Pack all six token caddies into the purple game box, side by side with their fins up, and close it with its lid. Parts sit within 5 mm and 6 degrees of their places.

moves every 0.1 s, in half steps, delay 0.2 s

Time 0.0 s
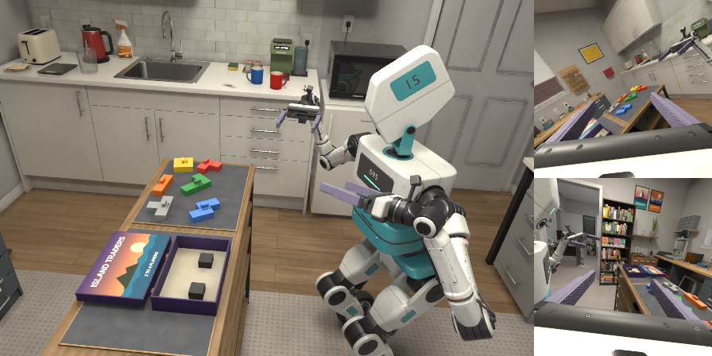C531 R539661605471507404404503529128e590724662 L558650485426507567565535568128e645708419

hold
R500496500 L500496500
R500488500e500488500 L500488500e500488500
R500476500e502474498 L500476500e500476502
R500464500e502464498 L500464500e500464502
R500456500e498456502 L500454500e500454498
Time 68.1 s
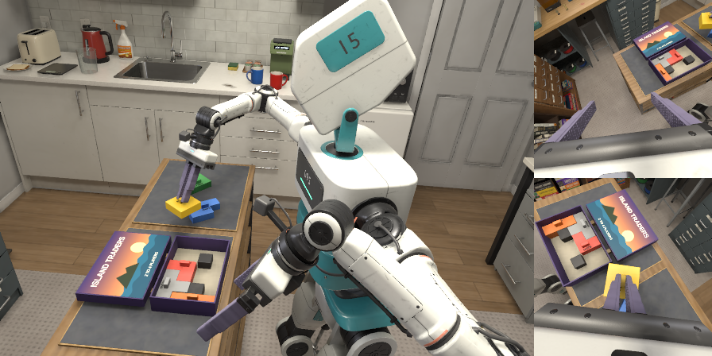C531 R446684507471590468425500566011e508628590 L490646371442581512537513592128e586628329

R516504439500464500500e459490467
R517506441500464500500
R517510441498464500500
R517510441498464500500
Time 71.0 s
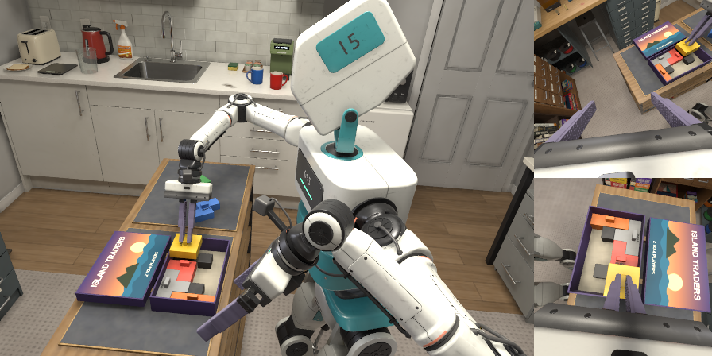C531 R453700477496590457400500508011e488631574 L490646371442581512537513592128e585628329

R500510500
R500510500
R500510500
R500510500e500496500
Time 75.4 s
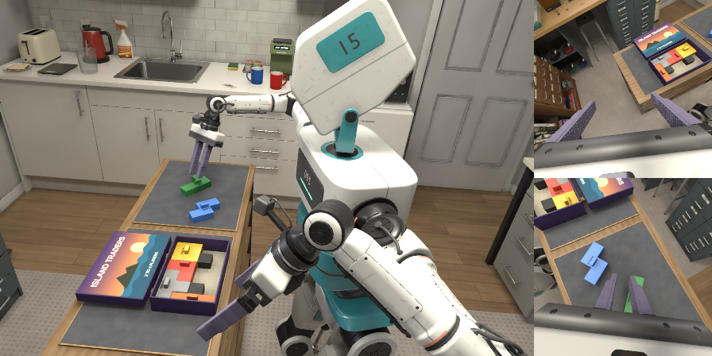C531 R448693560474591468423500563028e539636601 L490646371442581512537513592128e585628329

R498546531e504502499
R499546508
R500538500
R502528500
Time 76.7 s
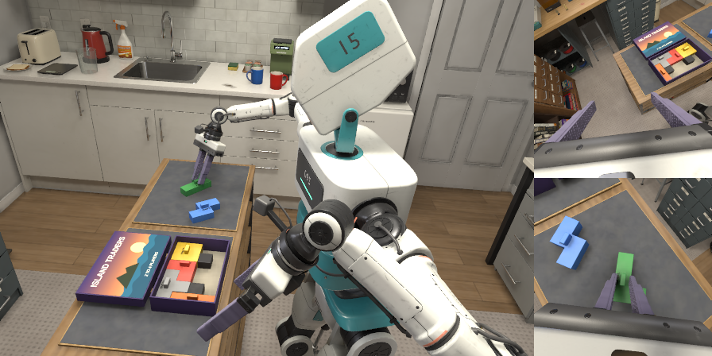C531 R447709576471592472431500572028e541636601 L490646371442581512537513592128e586628329

hold
hold
hold
R500494500
R500480500
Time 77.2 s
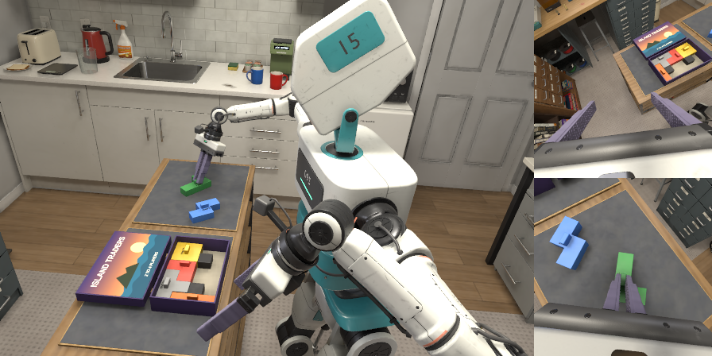C531 R447709576471592472431500572011e541636601 L490646371442581512537513592128e585628329

R500462498
R501442496
R506432481500498500500
R514436452500490500500
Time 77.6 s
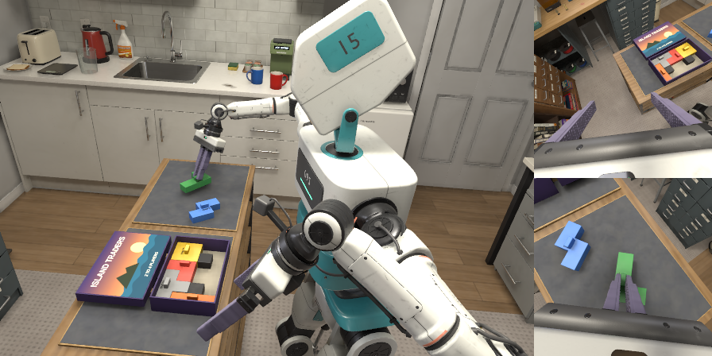C531 R447703576471592472431500572011e542636601 L490646371442581512537513592128e585628329

R523446425500484500500
R527458410500482500500
R528470404498480498500e488504498
R530478401498478498500
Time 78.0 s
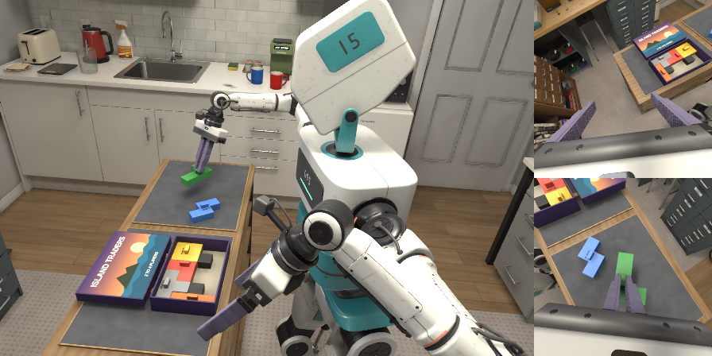C531 R451690564473592471425499567011e542636601 L490646371442581512537513592128e585628329

R530482399498478500500
R531486399500480500500
R530490399500480500500
R530492399498478498500
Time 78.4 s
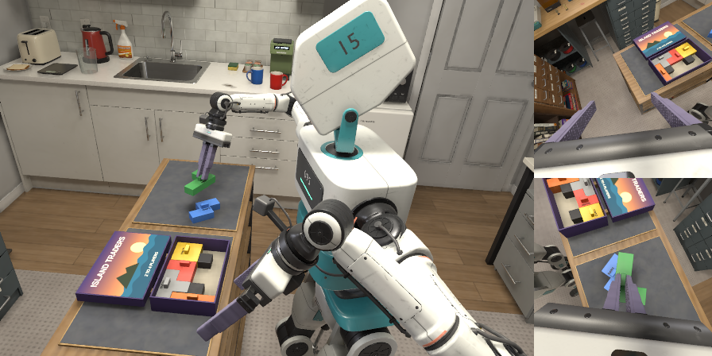C531 R457685542478592467416499554011e538635600 L490646371442581512537513592128e585628329

R530494399498478498500
R532494401498480500500
R532496401500480500500
R530498399500480500500e430480473
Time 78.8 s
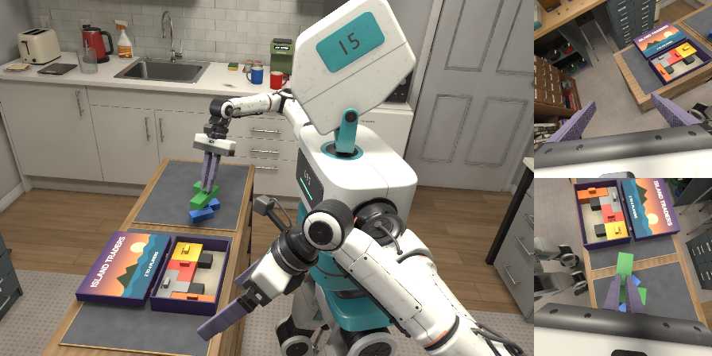C531 R463684520484592464408500540011e528633599 L490646371442581512537513592128e585628329

R530502399498480500500e427476467
R530504401498480500500
R532506401498480500500
R530510401498480500500
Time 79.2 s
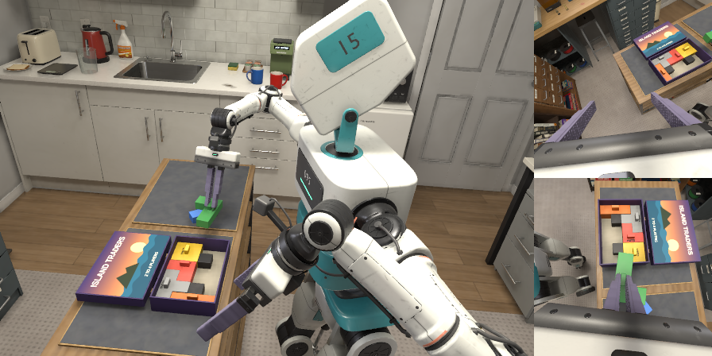C531 R470684498489592462403500526011e512629593 L490646371442581512537513592128e585628329

R529516408500480500500
R524524422500484500500
R515530446498490500500e460500459
R507534475 Le500500500
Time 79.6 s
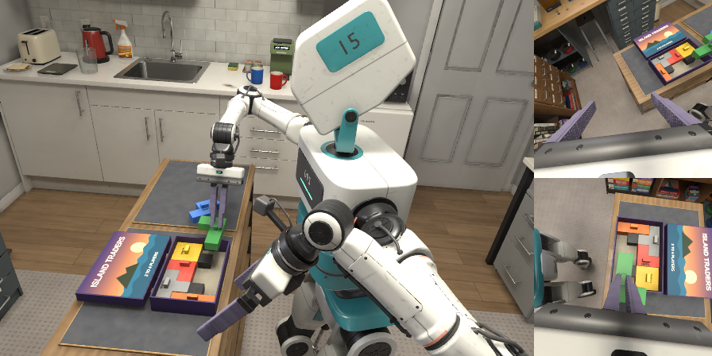C531 R476687477495592461401500511011e494626580 L490646371442581512537513592128e586628329

R501528496
R500520502
R500512502
hold
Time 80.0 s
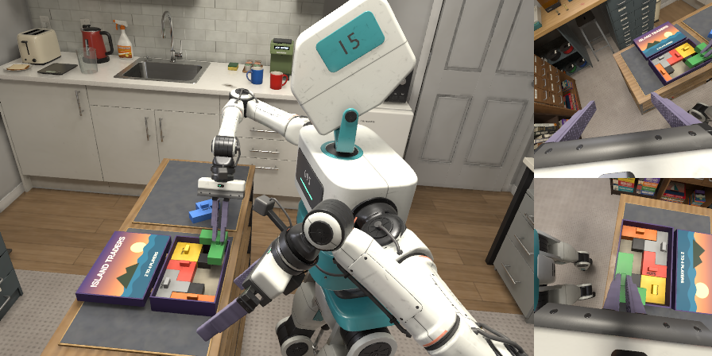C531 R478694472497592460400500508011e488627574 L490646371442581512537513592128e585628329

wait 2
R498502500
R498506498
R500510498500498500500
R500510500
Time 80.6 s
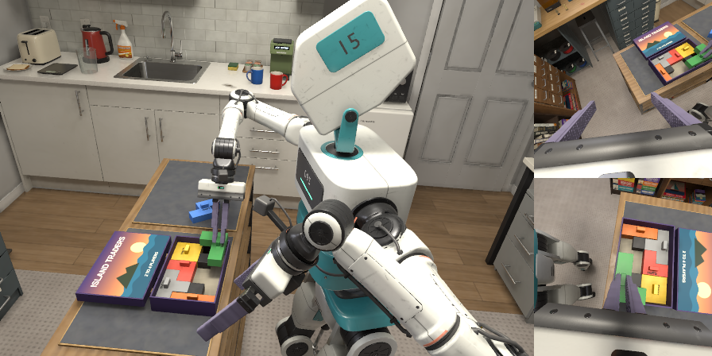C531 R478695472496592460400500508011e488627574 L490646371442581512537513592128e586628329

R500510502
R502510502
R502510502
R502510504
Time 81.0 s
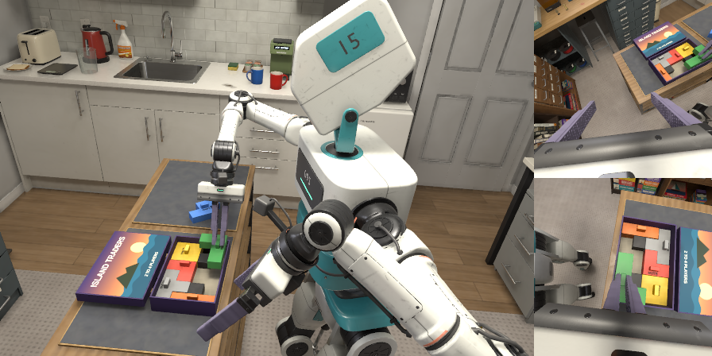C531 R478697472497592460400500507011e488628574 L490646371442581512537513592128e586628329

R502510504
R502510502
R502510500
R502510500
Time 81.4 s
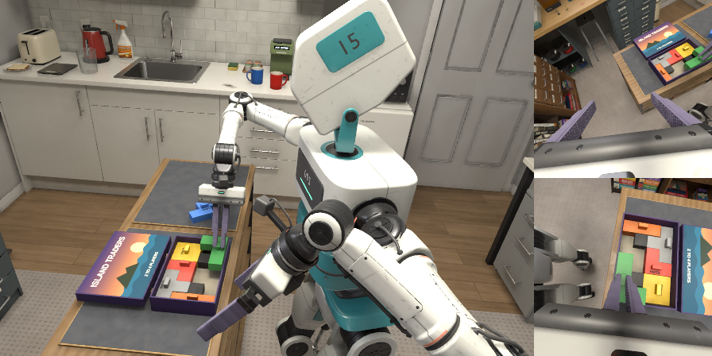C531 R478699473497592460400500507011e488630574 L490646371442581512537513592128e586628329

R502510500
R500510500
R500510500
R500512500
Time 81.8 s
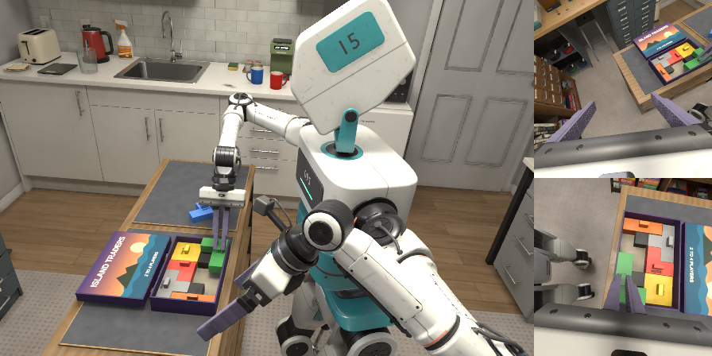C531 R478701473496592460400500508011e488631574 L490646371442581512537513592128e586628329

R502512500
R502510500
R500510500
R500510500
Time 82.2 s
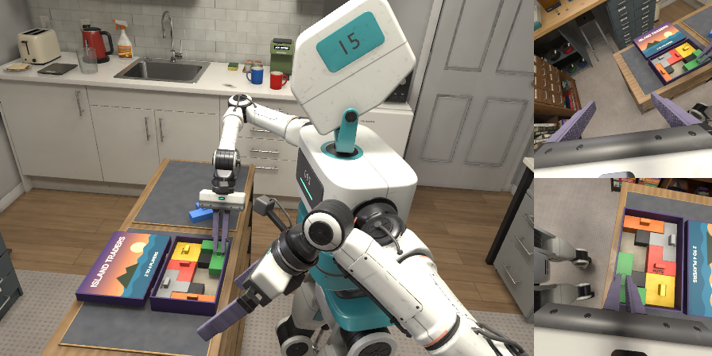C531 R478704473497592460400500508011e488632574 L490646371442581512537513592128e586628329

R500510500
R500510500
R500510500
R500510500
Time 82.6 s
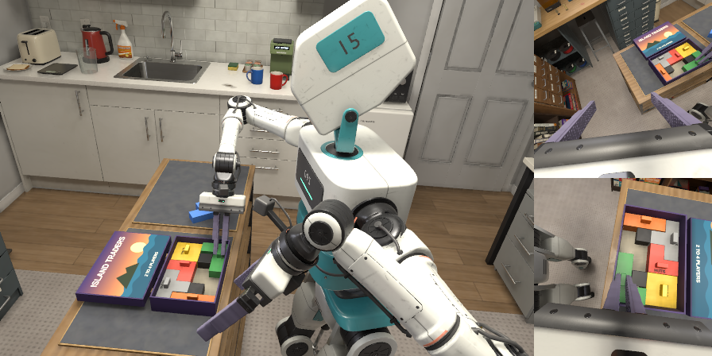C531 R478706473497592460400500507011e488633574 L490646371442581512537513592128e586628329

R500508500
R500506502
hold
hold
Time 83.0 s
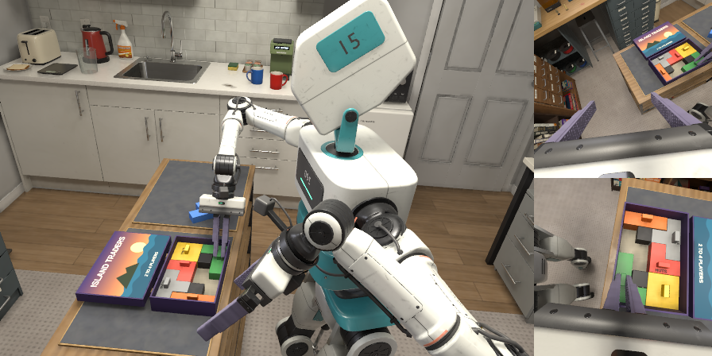C531 R478708473497592460400500507011e488634574 L490646371442581512537513592128e586628329

R500500500
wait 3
R500500500500500500510
R500500500500500500503
R500498500
R502488502
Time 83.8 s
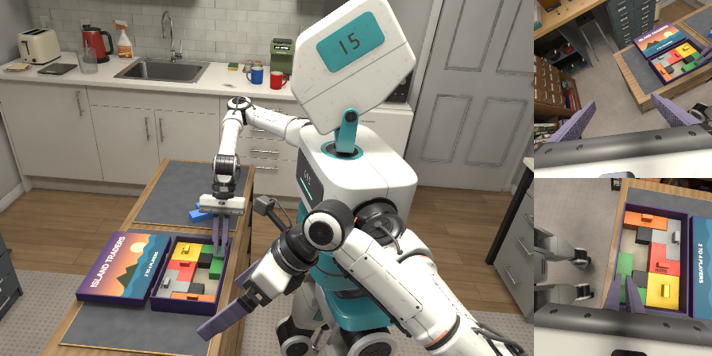C531 R478708473497592460400500507012e488634574 L490646371442581512537513592128e586628329

R500474502
R497454508500502500500
R494442517500508500500
R487448540500520500500
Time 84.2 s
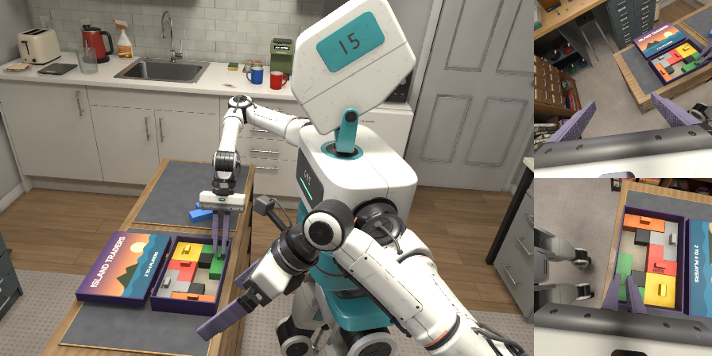C531 R478704473497592460400500508014e488633574 L490646371442581512537513592128e586628329

R480460563502530500500
R475472576502534498500
R474480578500536500500
R474486580500536500500
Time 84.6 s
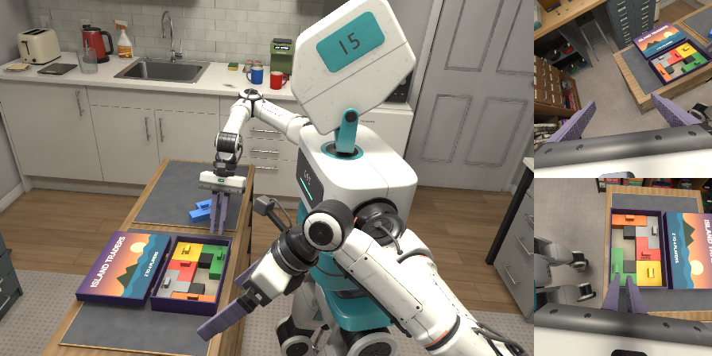C531 R476694481491592461402499521014e496629582 L490646371442581512537513592128e586628329

R474490580502536500500
R472494582502536500500
R472498582500536500500
R474502582500536500500
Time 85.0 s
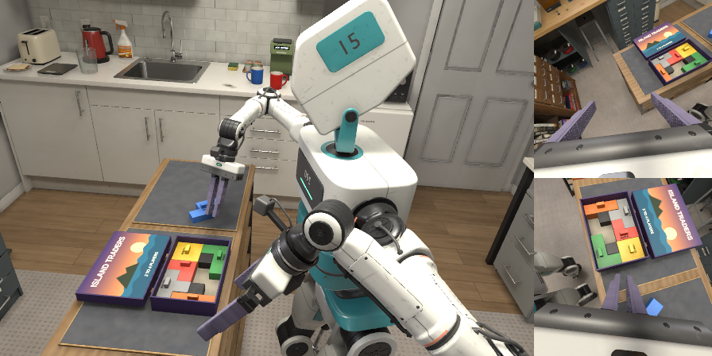C531 R469690501480592465413500550014e511631592 L490646371442581512537513592128e586628329

R474502584502536500500
R474506584502536500500
R474510580502536500500
R477514573502534500500
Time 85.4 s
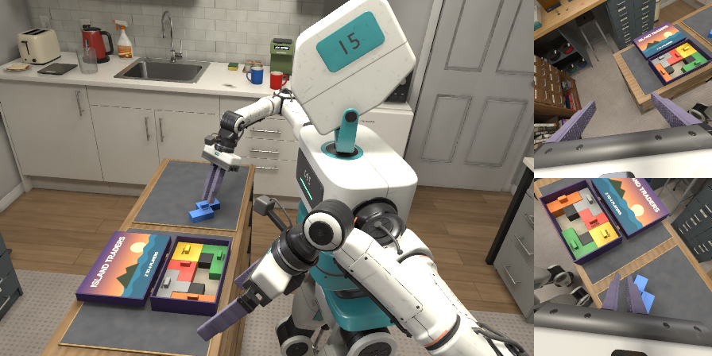C531 R464691517472592471428500569014e526633598 L490646371442581512537513592128e586628329

R480518563500528500500
R485524544500518500500e522508501
R493528525502510500500e510510501 Le500500500
R497524510502506500500
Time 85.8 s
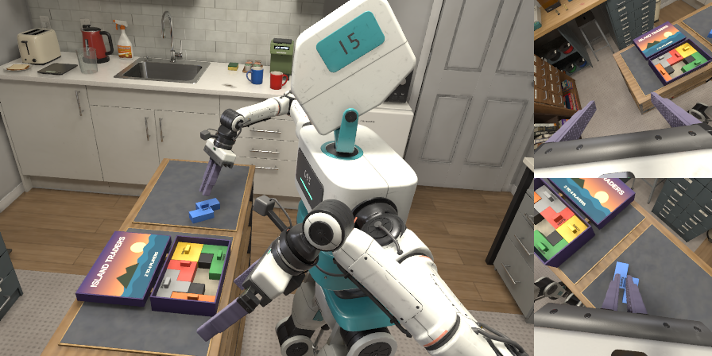C531 R459694535466592479449500586014e536634600 L490646371442581512537513592128e586628329

R498516502500502500500
hold
R500502500
hold
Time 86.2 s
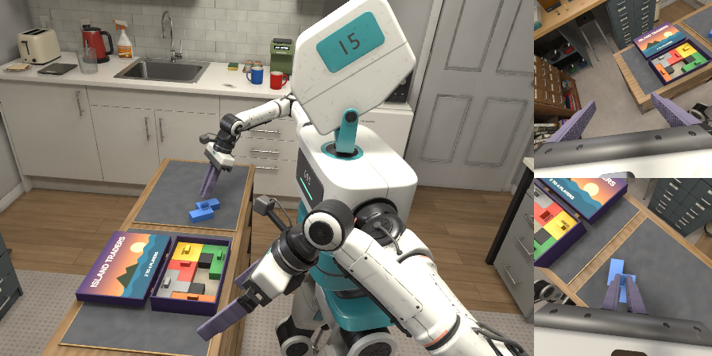C531 R459699537466592481451500587014e537635600 L490646371442581512537513592128e586628329

hold
R500508498500500500514
R498518498
R498530498
R500536500
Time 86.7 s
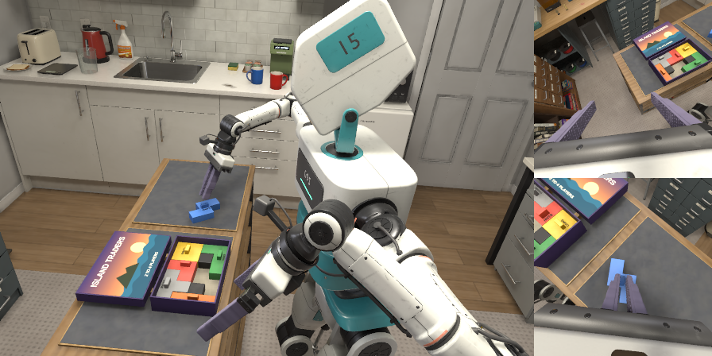C531 R459700536466592481451500587014e537635600 L490646371442581512537513592128e586628329

R500534500
R500528500
R500516498
R500508500
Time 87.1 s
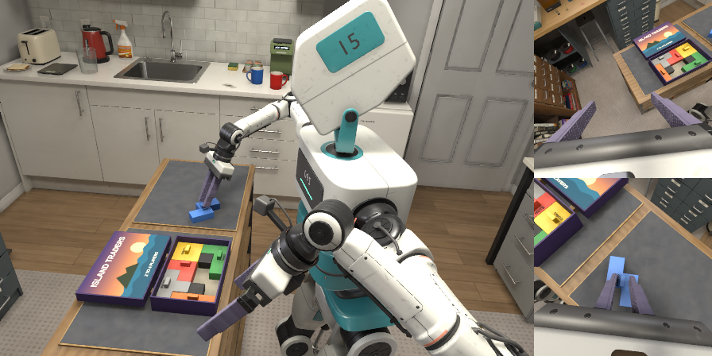C531 R458707536466592481451500587028e536635600 L490646371442581512537513592128e586628329

R500504500
hold
hold
hold
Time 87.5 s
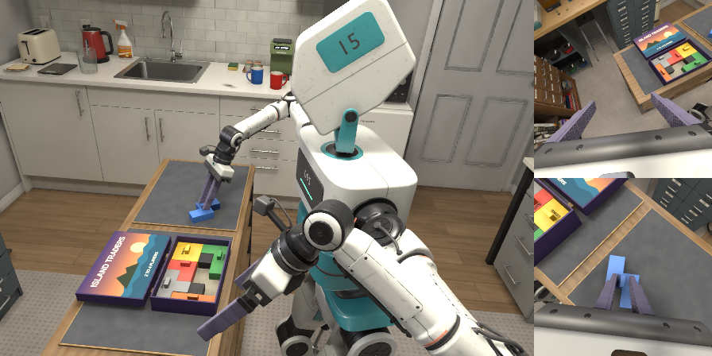C531 R458709536466592481451500587028e536635600 L490646371442581512537513592128e586628329

R500500500500500500472
hold
hold
hold
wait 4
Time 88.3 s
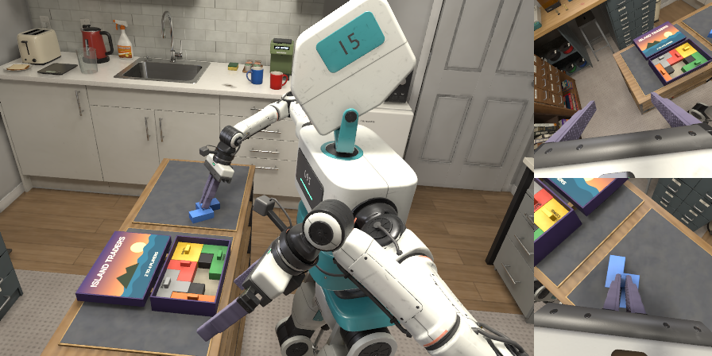C531 R458709536466592481451500587011e536635600 L490646371442581512537513592128e586628329

R500492500
R500476500
R502456498
R501438496
R503430475500494500500
R507434443500482500500
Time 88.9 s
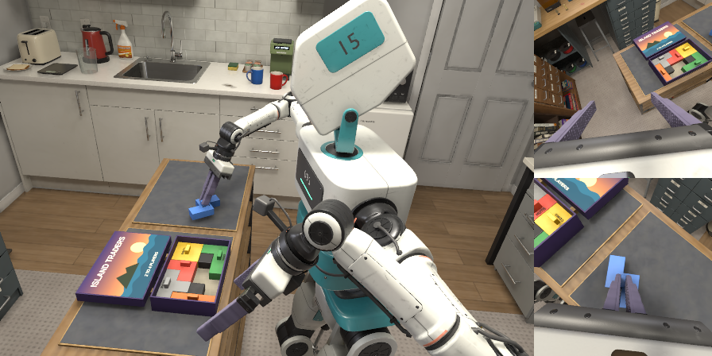C531 R458704536466592481451500587011e536635600 L490646371442581512537513592128e586628329

R511446416500472500500
R514460403500466500500
R515470397500466500500
R517478395500466500500e415476465
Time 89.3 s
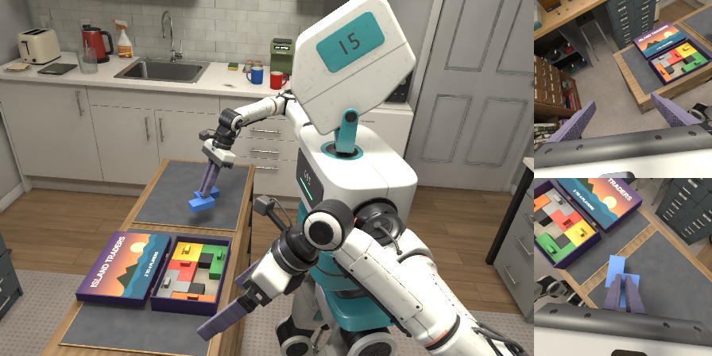C531 R460690525468592477441500581011e529634599 L490646371442581512537513592128e586628329

R517484395498466500500e418468458
R515488395498464500500e417472450
R517492393498464500500e416478440
R517496393498466500500
